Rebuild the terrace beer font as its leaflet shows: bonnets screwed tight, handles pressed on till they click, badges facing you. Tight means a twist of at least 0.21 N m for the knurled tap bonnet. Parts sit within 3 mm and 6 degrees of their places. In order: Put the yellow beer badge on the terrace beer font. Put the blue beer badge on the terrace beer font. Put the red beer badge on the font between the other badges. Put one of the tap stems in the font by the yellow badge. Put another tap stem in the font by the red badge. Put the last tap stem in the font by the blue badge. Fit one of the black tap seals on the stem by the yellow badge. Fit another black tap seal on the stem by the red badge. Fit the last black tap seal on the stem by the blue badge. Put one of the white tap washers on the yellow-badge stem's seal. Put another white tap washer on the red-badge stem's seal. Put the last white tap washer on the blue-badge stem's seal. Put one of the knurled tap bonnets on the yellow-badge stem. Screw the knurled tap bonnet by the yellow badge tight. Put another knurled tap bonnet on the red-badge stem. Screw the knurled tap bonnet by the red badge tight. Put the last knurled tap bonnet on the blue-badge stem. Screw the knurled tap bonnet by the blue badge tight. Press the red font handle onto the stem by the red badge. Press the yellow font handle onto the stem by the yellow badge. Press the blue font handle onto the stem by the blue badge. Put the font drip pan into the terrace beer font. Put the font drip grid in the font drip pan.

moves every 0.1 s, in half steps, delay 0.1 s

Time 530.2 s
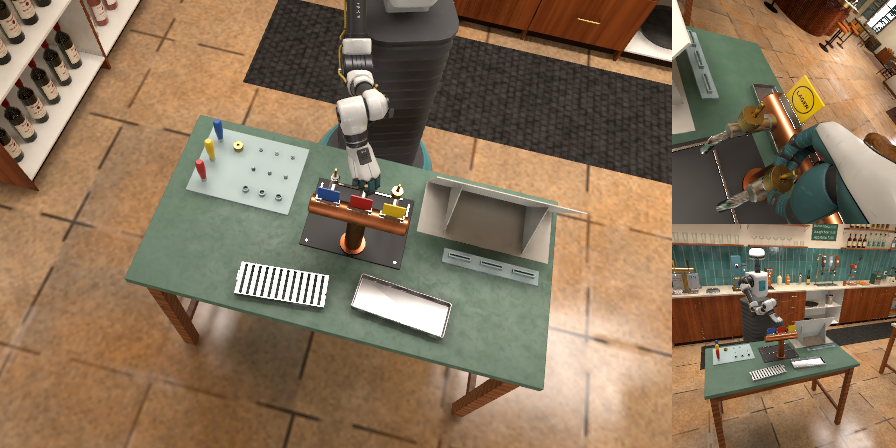C563 R539828456501600500523499403025t515527624i524567626m506567625r490540561l479540555e540816550

R502496501501602503500
R502496501501602503500t502518495r500501497l500500498
R504498501501602503500
R502496501501602503500
R501496503501602503500r499501499l500501499
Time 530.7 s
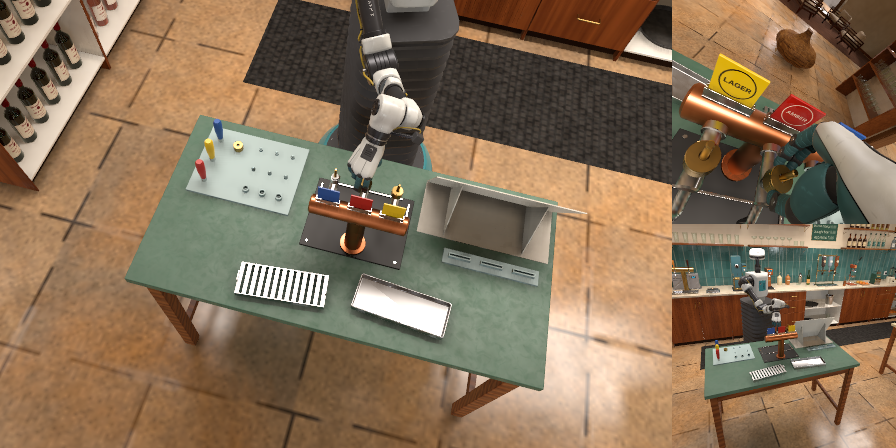C563 R540828456501600500436500423025t515527624i524567626m506566625r490541557l479540552e555810548

R501496503501600503500
R501496503499586502500
R501496503500566500500i499490497r500501499l500501499
R499496504500538500500
Rt502515496i499491498m500494498r500501499
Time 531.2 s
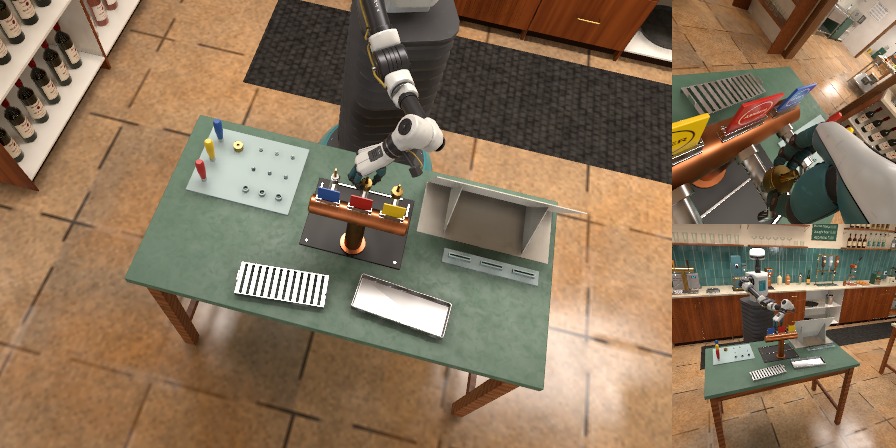C563 R540828456500600500401500487024t515527625i524567626m506566625r490542556l478542551e557796538

Rt502514496i499493498m500495498
R501496503500500500500t502516496i499492498
Rt502518495m500494498
Rt502519494i499491497
Rt501514496i499493498m500495498
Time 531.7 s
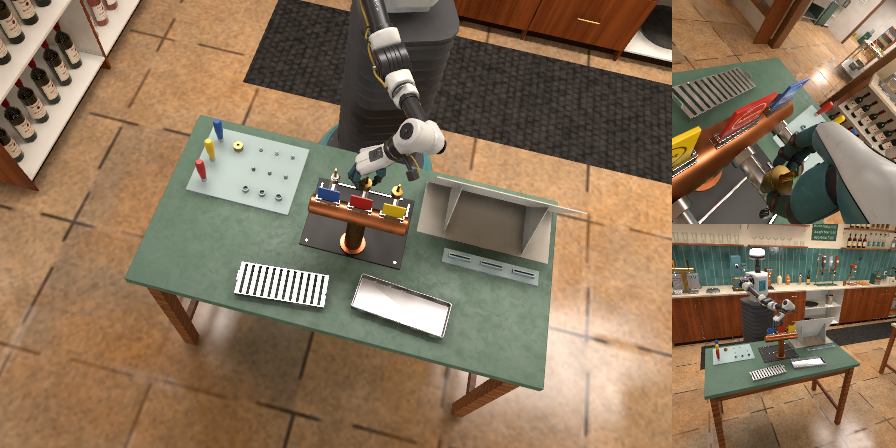C563 R540828456500600500401500490025t515527624i524566625m506566625r490543556l478542551e557795538

R501496503500496500500t500505499i499498499m500498499
R501496503500490500500t500499500i500501500m500501500
R501496503500470500500t500497500i500503500m500503500
R501496503500448500500t500496500i500505500m500505500
R503498503500424500500i500504500
R503498503500406500500m500502500r500500501l500500501
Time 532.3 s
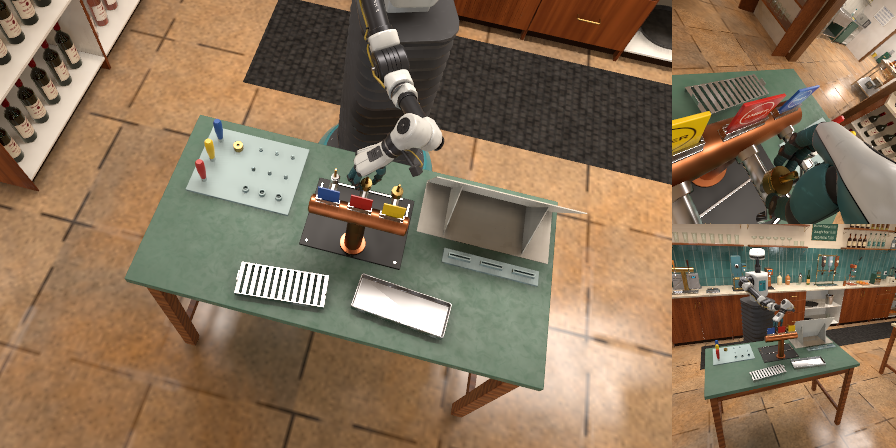C563 R539828456500600500407500463032t515523625i524570625m506570625r490543556l478542551e556804544

R501498504500398500500r500500503l500498504
R499496502500398500500r500499503l500499503
R501496503500398500500t500501500r500498507l500499504
R502496501500396500500r500499504
R501498503500396500500r500500504l501498504
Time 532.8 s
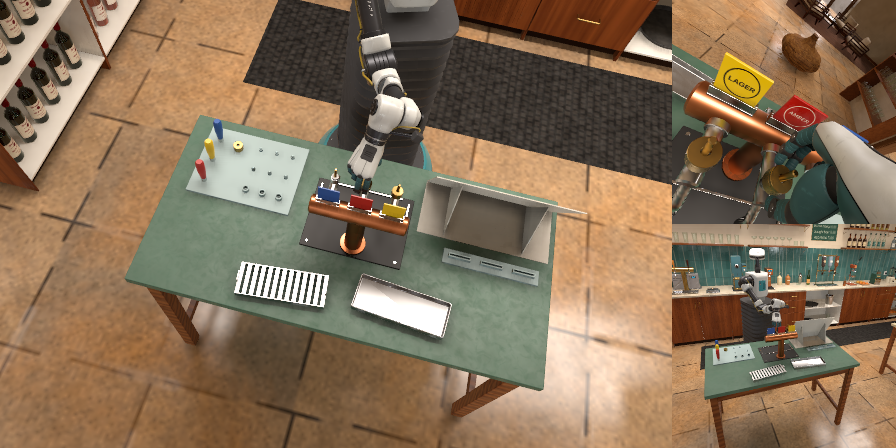C563 R539828456500600501473501404035t515522625i524572625m506571625r490541561l478541555e547815550

R501496503498396499500r500500502l501498503
R503496503501398498500r500500502l501499503
R503496503501398498500r500500502
R501496503501396498500r500500502
R501498503503396499500r500499501l500500501
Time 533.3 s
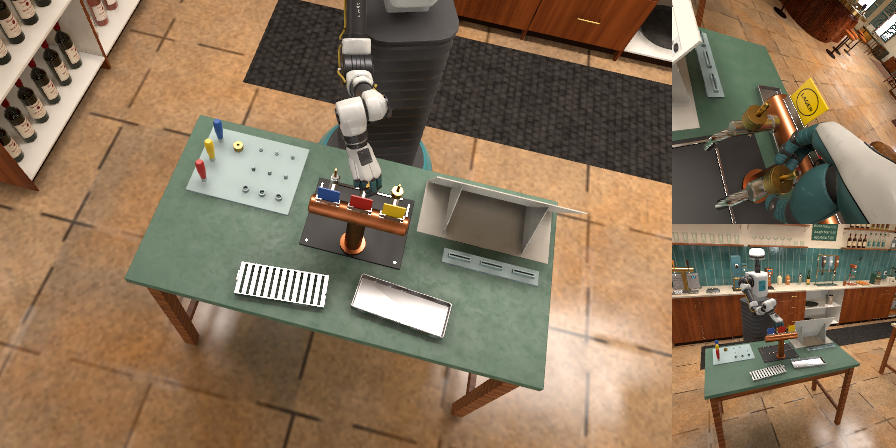C563 R540828456499600500561500421034t515522625i524572625m506571625r490541565l479539559e529811544

R501496503503400499500r500499501
R501494503501404498500
R501494504501418498500
R503494503500432500500
R503496503500456500500
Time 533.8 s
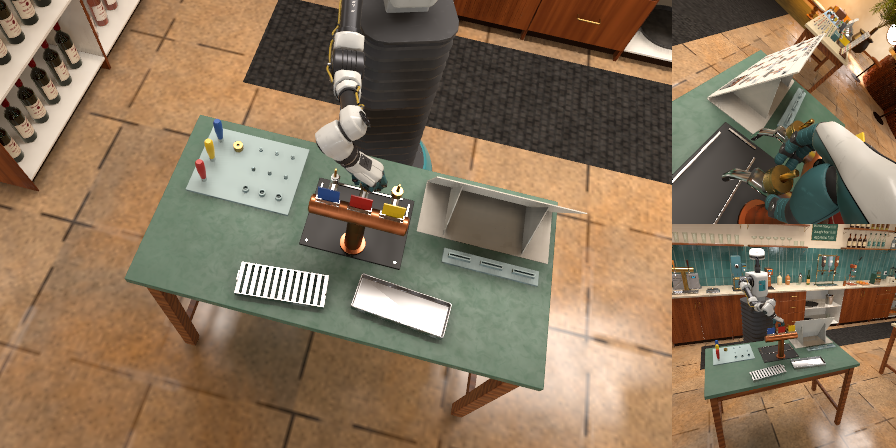C563 R539828456500600500600500493034t515522625i524572625m506571625r490540566l478539560e526790530

R502494505
hold
hold
R501496503500504500500t500503500i500498500m500498500
R501496503500506500500t500506500i500495500m500495500
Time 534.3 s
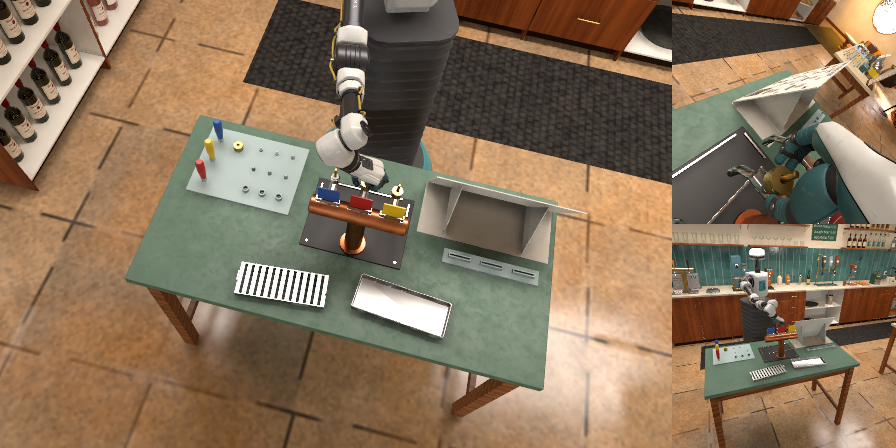C563 R539828456500600500600500506034t515522625i524572625m506571625r490540566l478539560e527787529

R501498503500508500500
R503496503500512500500t500502500i500495500m500495500
R503498503500530500500t500500499i500495500m501500500
R501498503499552502500t501508498i499498499m500497499r500500499l500500499
R501498504499576502500t502515497i499496499m500495498r500500497l501500497
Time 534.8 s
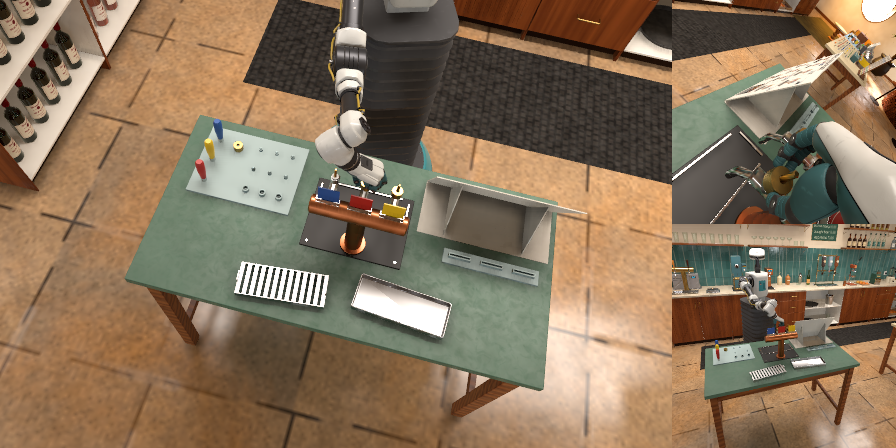C563 R540828456500600500599500489027t515525625i524566626m506568626r490540566l478539560e525796533

R501498503500594500500t502520495i498494498m499491497
R503496503498600499500t502516496m500492497r500500497
R504496501498602499500t502516495i498491497m500491496r500500497l501500497
R504498501500602500500
R504496501500604500500i499492498r500500497
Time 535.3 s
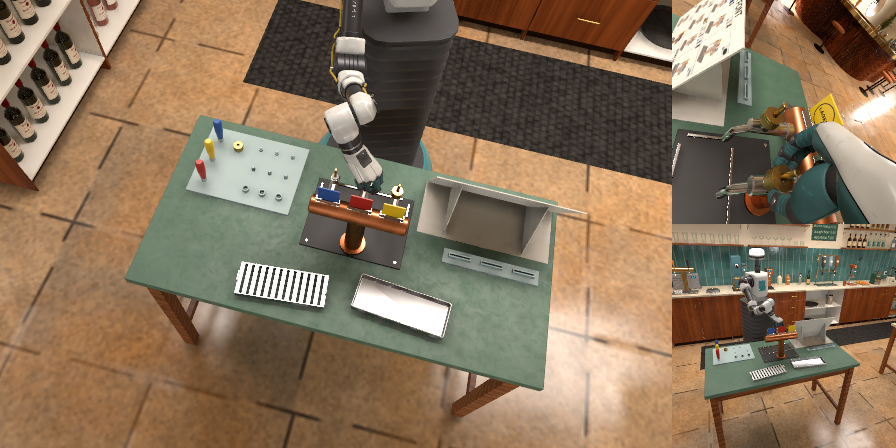C563 R539828456500600500557500418024t515528624i524567625m506567625r490540562l479539556e532814547

R502496501499604502500r500500497l500500498
R501496503499602502500
R501496503501602503500
R502496501501602503500r500501498l500501498
R502496501501602503500
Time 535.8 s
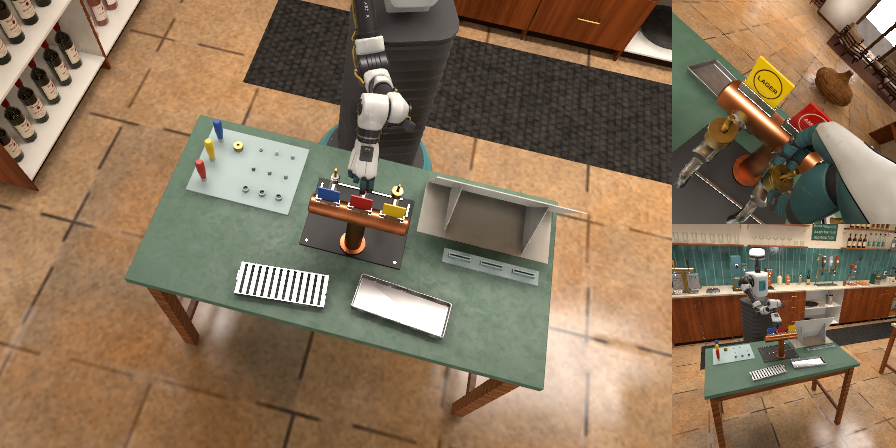C563 R540828456501600500468501405024t515528624i524567625m506567625r490540559l479539553e551814550

R501496503499604502500
R501496503499602502500r499501499l500501499
R501496503499600502500
R499496502499586502500
R499496504499568502500m499492498r500502499l500501500
